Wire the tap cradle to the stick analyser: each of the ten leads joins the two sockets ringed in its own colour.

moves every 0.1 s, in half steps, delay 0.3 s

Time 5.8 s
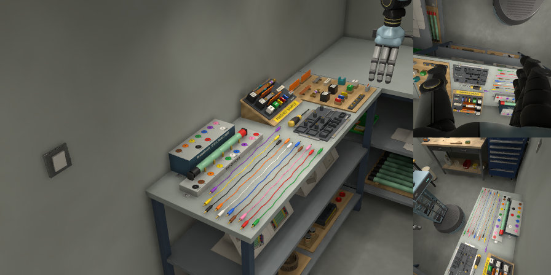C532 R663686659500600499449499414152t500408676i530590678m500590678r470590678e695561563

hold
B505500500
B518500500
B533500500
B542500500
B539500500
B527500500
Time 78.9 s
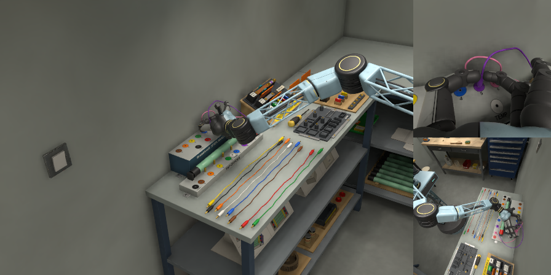C532 R484744679450526582583488554002t500485657i530607670m500511659r470607670e624678634

R502528502i500495502r500496502
Rt500517490i500496502r500496502
hold
hold
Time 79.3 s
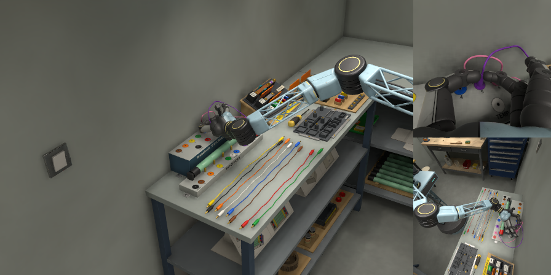C532 R485746679450526582583489554002t500485657i530598675m500511659r470600674e624679634

Rr500497501
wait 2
R500510502
R500500502e506502503
R500498502
hold
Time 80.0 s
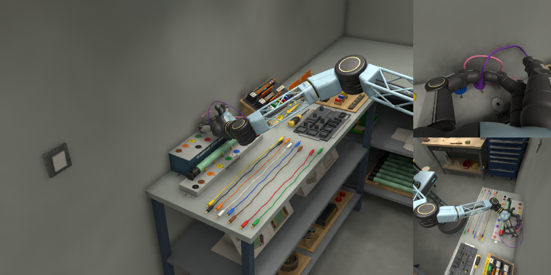C532 R485746679450526582583489554002t500485657i530594677m500511659r470595676e624679634

hold
Rt500515491i500503498m500476484r500503499
Rt500507495i500515492m500488492r500514492
Rt500497500i500517490m500503499r500521488
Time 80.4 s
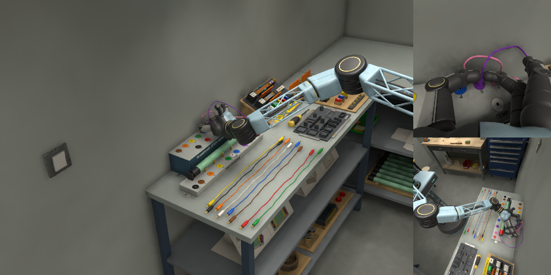C532 R485745679450527582583488555002t500485657i530594677m500511659r470595676e624679634

Rt500494501i500522486m500508501r500521487
Rt500494501i500519487m500509501r500517488
Rt500495501r500510492
Rm500502501
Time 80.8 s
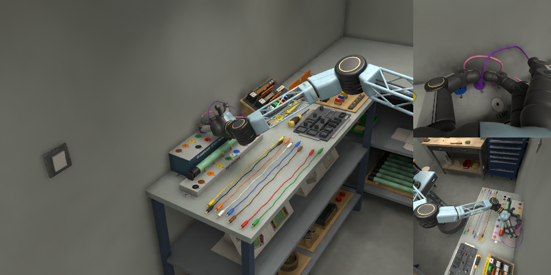C532 R485745679450526582583488555004t500484657i530606670m500512659r470607670e624679634

Rt500499500
hold
Rt500501500
hold
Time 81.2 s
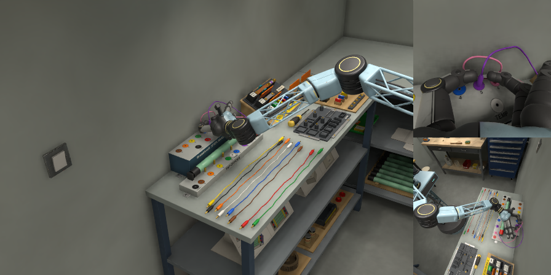C532 R485745680450526582583488554018t500478658i530624658m500520660r470624658e624679634

R502500498
R505500492
R512496483
R517488471
R524478462
R529470450494502501500
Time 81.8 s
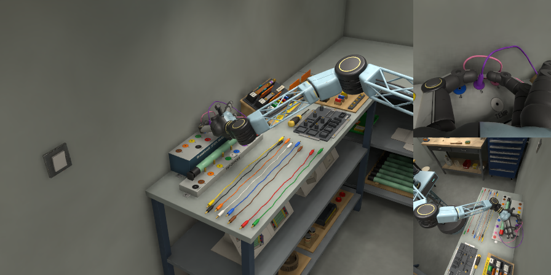C532 R485745679450526582583488554017t500479657i530624658m500519660r470625657e625679634

R532466439482504504500
R533468421467508507500e531480515
R533470401455514510500e527488512
R530480386449518509500e510500505
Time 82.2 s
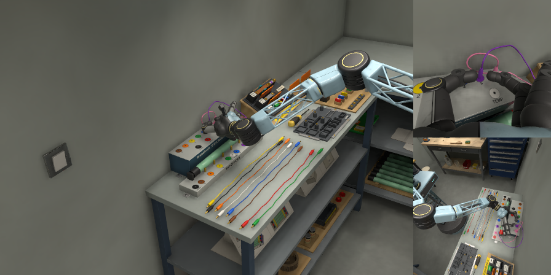C532 R489742671450527582583489555017t500479657i530624658m500519660r470625657e628675636

R523488378447520507500e500508500
R519500377447522507500
R517508377447526505500
R515510379447528503500e469542485
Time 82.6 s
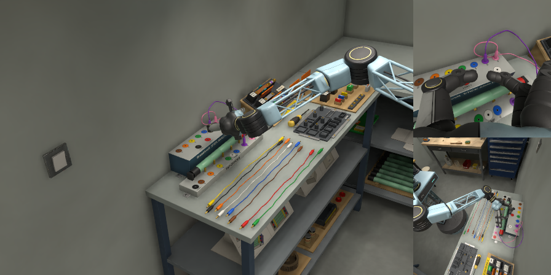C532 R496736652454546576587509548017t500479657i530624658m500519660r470625657e633672638

R511516377448530501500
R511522379450532501500
R509528378452534500500
R507530380454534498500e449556465
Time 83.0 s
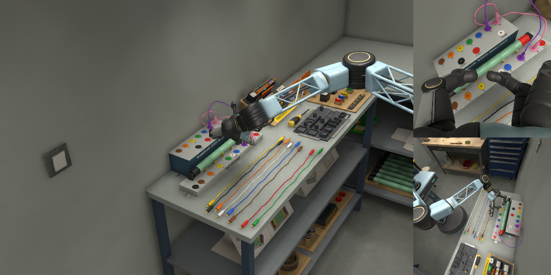C532 R500737627463569562593527526017t500479657i530624658m500519660r470625657e629677636

R505534380454536494500e449564461
R505538382455536492500e449556459
R503542384457538490500e453524464
R502546386459540488500
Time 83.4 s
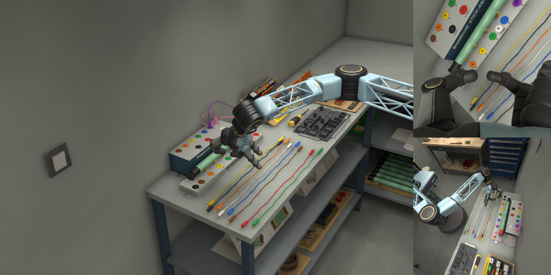C532 R503742602474587542595531494017t500479657i530624658m500519660r470625657e621687631

R502552388459540484500
R501556400463536485500e463530465
R501550424471528487500e476518476
R500538452483518492500e487516485
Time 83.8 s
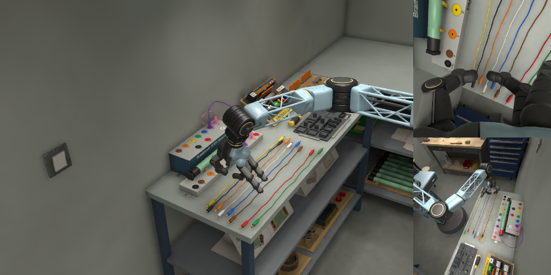C532 R504750578488597520590519461017t500479657i530624658m500519660r470625657e611695624

R501534472490508495500
R499524486
hold
hold
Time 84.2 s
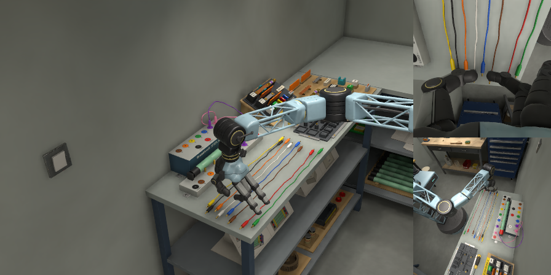C532 R504760562499600501581501442017t500479657i530624658m500519660r470625657e605701618

hold
hold
hold
R502514500
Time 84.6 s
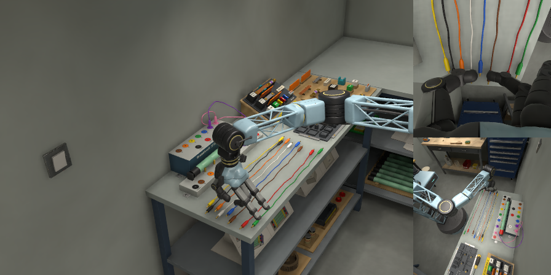C532 R504763560500600500581500441017t500479657i530624658m500519660r470625657e605702617

R502528500
R502540500
R502542500
R502536500
R500528500
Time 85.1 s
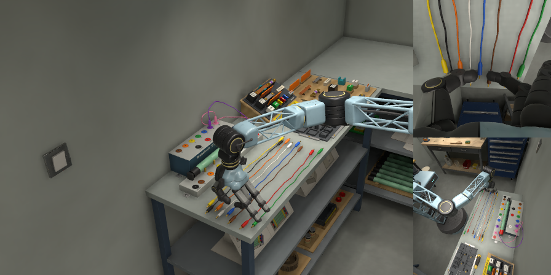C532 R504767560500600500581500441017t500479657i530624658m500519660r470625657e605704617

R500518500
R500510500
hold
hold
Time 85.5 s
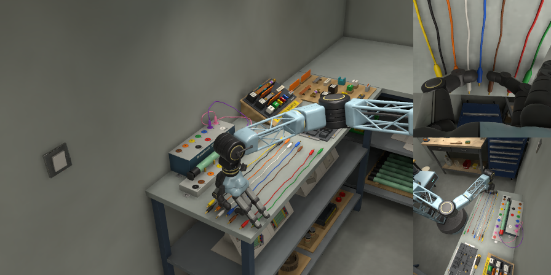C532 R504774560500600500581500441017t500479657i530624658m500519660r470625657e606707616

R498500502t500501501m500498500
R500496502500502500500t500504501m500495500e500506498
R500496500t500504500m500495500
Rt500505500m500495500
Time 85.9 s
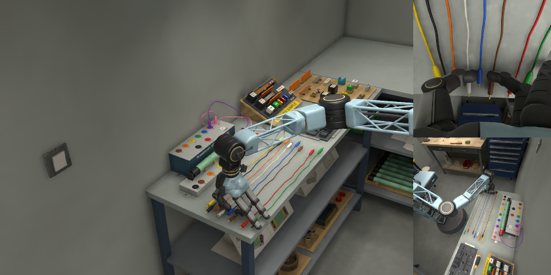C532 R504774560500600500581500441016t500479657i530624658m500519660r470625657e606707616

Rt500504500m500495500
Rt500504500m500495500
Rt500499500m500495500
R500498500t500503498i500499500m500494497r500499501
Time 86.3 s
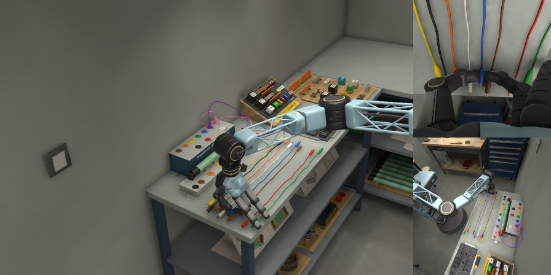C532 R504774560500600500580500440007t500483658i530624658m500514660r470625657e606708616

R500492500t500504497i500498502m500493496r500497503
R500482500t500506497i500498502m500493495r500496504
R500464500i500499501m500492495r500496503
R500454500t500506497m500491495r500497503
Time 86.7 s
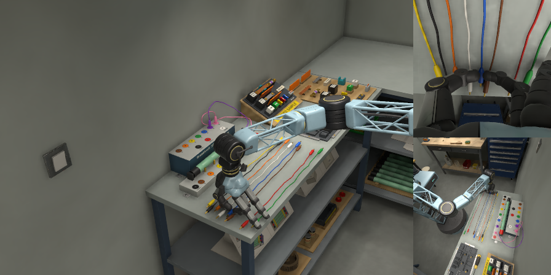C532 R504773560500600500580500440004t500484658i530621660m500511661r470624657e606708616

R500466500t500507496i500498501m500490494r500499501
R500486500i500498501m500489494r500500499
hold
Rt500508496i500494504m500488493r500498501
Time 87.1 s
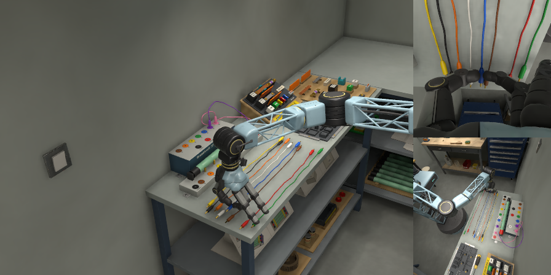C532 R504766560500600500580500440004t500484658i530620662m500511661r470618663e605704617

Rt500509495m500487492r500494504
Ri500494504m500486492
Ri500496503m500485491r500494504
hold
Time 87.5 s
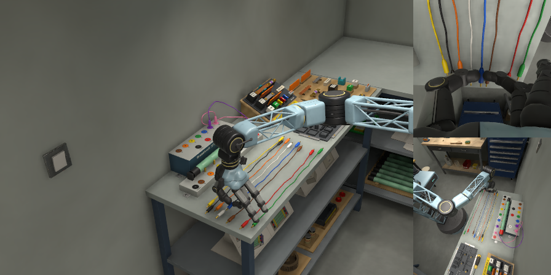C532 R504766560500600500580500440004t500484659i530615665m500511661r470616663e605703617

Rt500510494i500497502m500484490r500497502
hold
R501490506504496502500t500511493i500498501m500483489r500498502
R503470516510492505500
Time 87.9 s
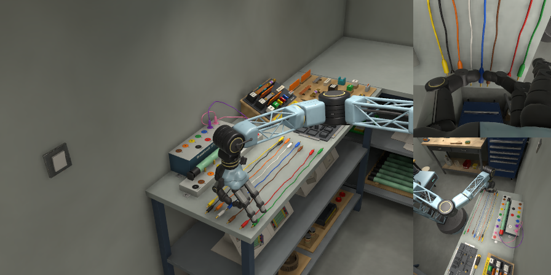C532 R504766560500600500580500440004t500484659i530610668m500511661r470610668e605703617

R505452535521486508500t500512493i500498501m500481488r500497502e505460514
R509446557535476509500
R509452575543470510500t500513492i500498502m500480487
R512458587547470510500i500498502m500479486r500498501
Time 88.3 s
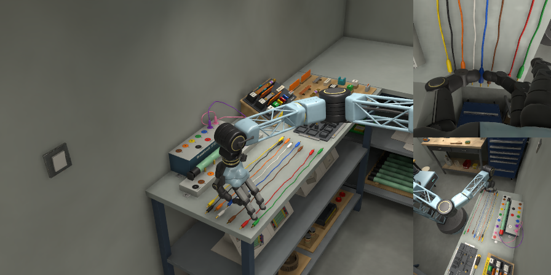C532 R504762562498600504582504443004t500484658i530608669m500511661r470608670e605701618

R512468593549470509500e528432529
R511474595552470507500t500514491i500498501m500478485r500498501e524438526
R511478595552472503500e524440520
R511482595554474501500t500515490i500499500m500476484r500497501e519440514
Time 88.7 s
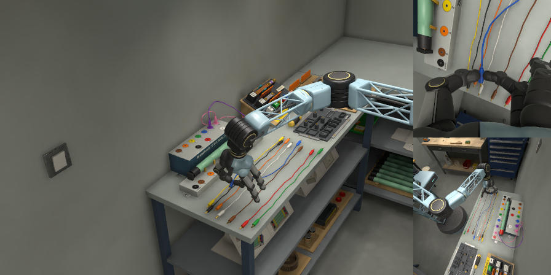C532 R506753579486594532590525466003t500484659i530606671m500511661r470605671e609688623

R511486597554476499500i500498501m500476483r500497501e515444509
R511490597555478497500t500516490i500497502m500475483r500497501e512448505
R511492599555480497500e510452503
R511498599555482495500t500517489i500497501m500474481r500498501e506464501
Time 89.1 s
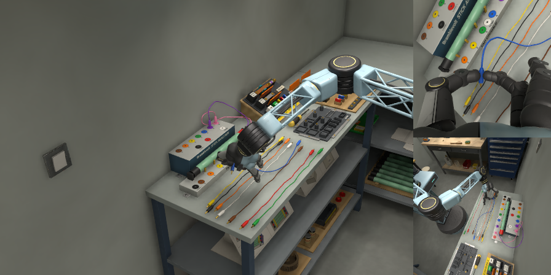C532 R508748599475576560594534496003t500484659i530604672m500511661r470602672e614675628

R511502599557484493500
R511508599557486491500t500517488i500498501m500473480r500498502
R511514599557490491500t500518488i500498501m500472479r500498502
R511520599559492491500
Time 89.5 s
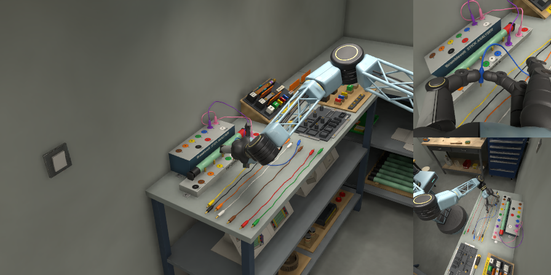C532 R510746620467549580594528522003t500485659i530600674m500512661r470600673e617666629

R508528589553494491500t500518487i500497501m500471478r500497501
R506534571543498492500
R504534547529500495500
R504532524514500497500t500520487i500499501m500470478r500499500
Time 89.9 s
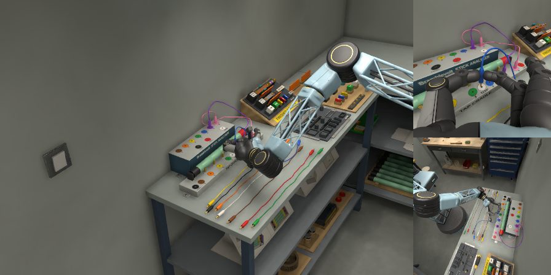C532 R512749640462516591593510537003t500485659i530598675m500512661r470598675e614663626

R501524508
R500514502
hold
hold
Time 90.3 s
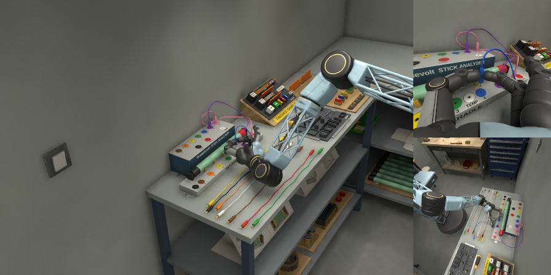C532 R513755649462502592592500538003t500485659i530596676m500512661r470595676e610669624

hold
hold
R502506500
R502512498e502514502
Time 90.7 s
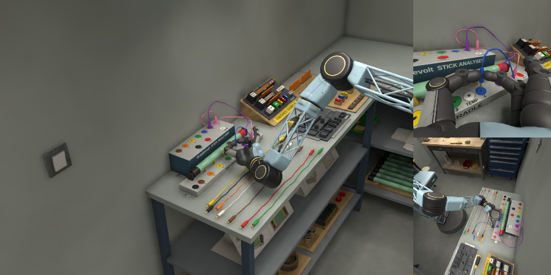C532 R513756649462502592592500538003t500485659i530595676m500512661r470595676e609670624

R502516498
R500514500
R500510500
R500510500
R500508500
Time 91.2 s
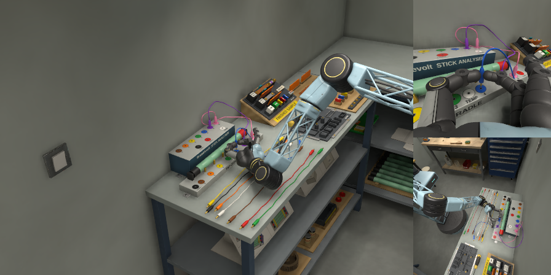C532 R513758649462502592593500538003t500485659i530595676m500512661r470595676e609673624

R500506500
hold
hold
hold
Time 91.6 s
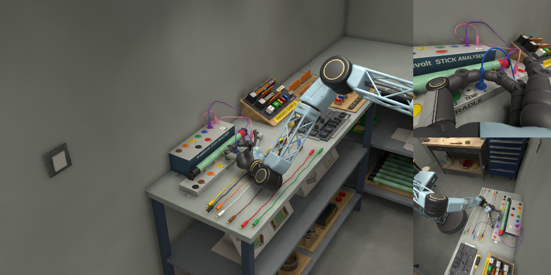C532 R513760649462502592592500538003t500485659i530595676m500512662r470595676e609674624

R500508500
R500514500
R500520500
R500522500
R500524500500500500500
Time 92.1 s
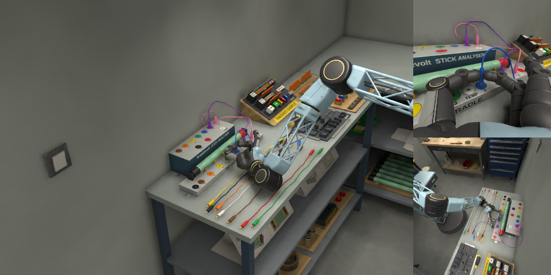C532 R513761649462502592592500538003t500485659i530595676m500512662r470595676e609675623

R500522500
hold
hold
hold
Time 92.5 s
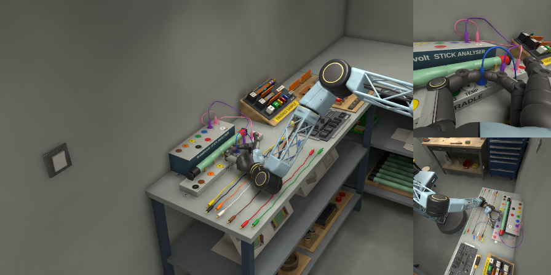C532 R513763649462501593593500538003t500486659i530595676m500512662r470595676e608677623

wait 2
R500506500
R500498500
R500496500
hold
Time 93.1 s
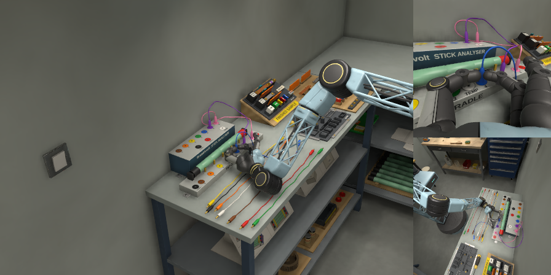C532 R513763649462501593593500538003t500486659i530595676m500512662r470595676e608677623

hold
Rt500517488i500502499m500472479r500503499
R502498500t500508494i500514492m500485489r500513494
Rt500497499i500523486m500501497r500522487
Rt500492500i500518489m500507498r500521486
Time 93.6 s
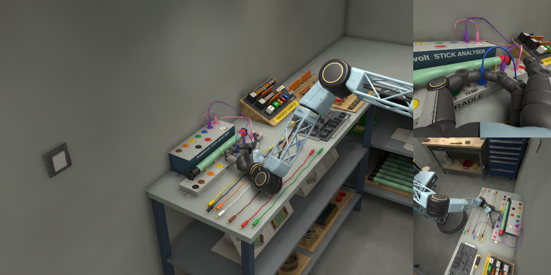C532 R513763649462502592593500538003t500486659i530595676m500512662r470595676e608677623

R500500500t500492500i500516489m500509499r500516489
Rt500494500i500510492r500510492
Rt500498500m500503501r500506495
R500500500
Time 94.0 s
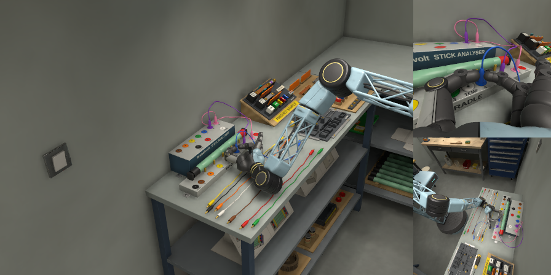C532 R513763649462502592593500538010t500481658i530616664m500515659r470617663e608676623

Rm500499500
R500502500
hold
hold
R503500494
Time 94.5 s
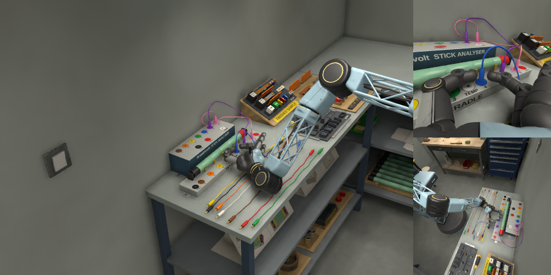C532 R513763649462502592592500538019t500478658i530625657m500520660r470625657e608677623

R507498485
R510492475
R513480469
R515470471496500496500
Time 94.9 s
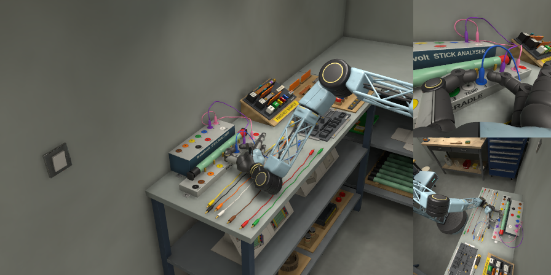C532 R513764649462502592593500538018t500478658i530625657m500519660r470625657e608677623

R518462478489500487500
R527460488480498476500
R536462497471496463500
R544468504468494457500e570398530
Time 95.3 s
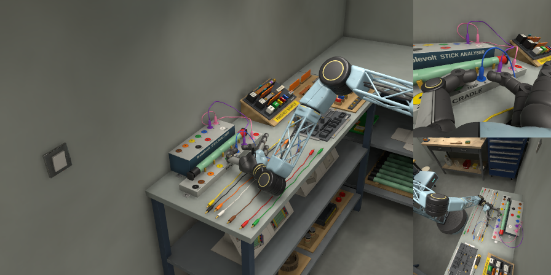C532 R516760643462503592592499538018t500478658i530625657m500519660r470625657e608673623

R545472508468490455500e578400529
R547480512468486455500e578402521
R549484516470484453500e579406515
R549488518472482453500
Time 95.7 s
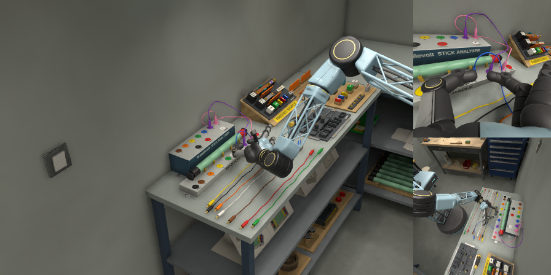C532 R523753642463527589590486542018t500478658i530625657m500519660r470625657e619655628

R548492520474478453500
R548492520474474455500
R548494520476472458500
R548496522478470460500e559442495
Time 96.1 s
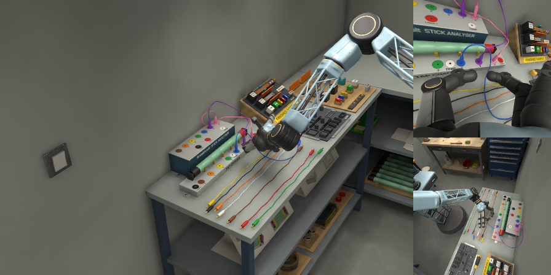C532 R532751644467555577577468556018t500478658i530625657m500519660r470625657e634637631

R548500522478466460500e553450495
R546500522479464462500e547456492
R544500522481464466500e532452483
R542502520485464470500
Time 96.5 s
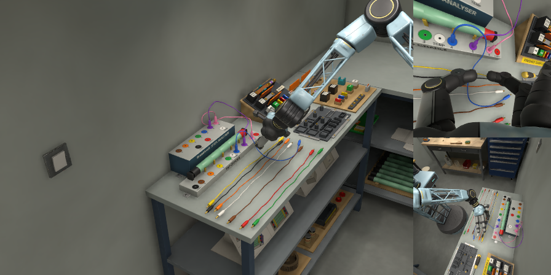C532 R542750648472575560553459575018t500478658i530625657m500519660r470625657e646623630

R540502520484464472500
R540504520484462472500
R540506522486460475500
R540506520488460477500
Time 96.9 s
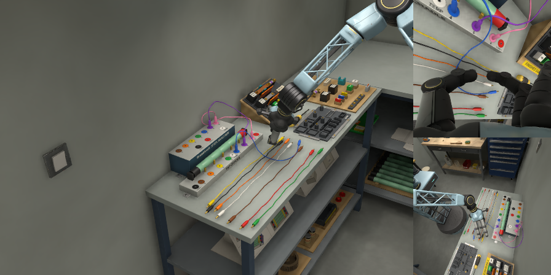C532 R551750651478587544521460589018t500478658i530625657m500519660r470625657e653613628

R542508520488458477500e557538535
R544510522486454479500e572560549
R546514524486450479500e568562544
R546514524488448481500
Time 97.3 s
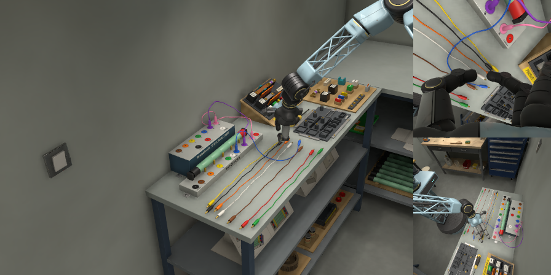C532 R559752655484594531490468594018t500478658i530625657m500519660r470625657e660613630

R542516520488448483500
R544518522487448485500
R542520524489446489500
R540522522489446489500e548562526
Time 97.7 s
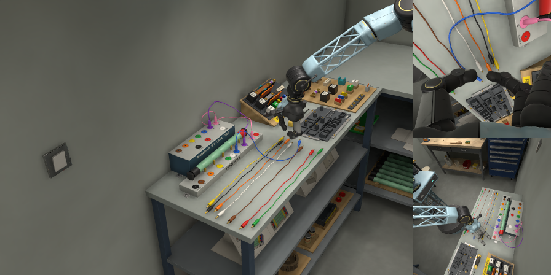C532 R569754660489598517454480587018t500478658i530625657m500519660r470625657e673624638

R535522517491454491500
R529524515493464493500
R519522510496478498500
R514524505500490498500
